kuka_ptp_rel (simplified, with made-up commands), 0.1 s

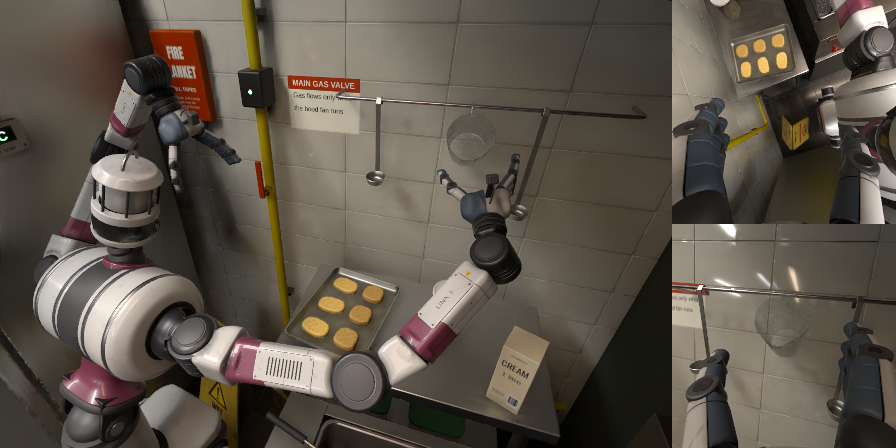R joints 134 83 119 60 148 49 -157, 667 -656 1296, 89 34 29, 30 -94 18, 126, tips 0 -75 145, 23 74 147, 0 74 147, -23 75 147. L joints 165 6 123 72 126 105 -103, 430 -82 1276, 5 -42 -91, -95 25 -17, 126, tips 0 76 145, 23 -74 147, 0 -74 147, -23 -74 147. Torso joints 49. Camera -121 -729 1630, 74 40 -54, 47 -88 -1

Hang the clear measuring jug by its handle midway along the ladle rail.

R: PTP_REL {A1 0.06, A2 0.00, A3 0.01, A4 -0.09, A5 -0.03, A6 0.11, A7 0.00}
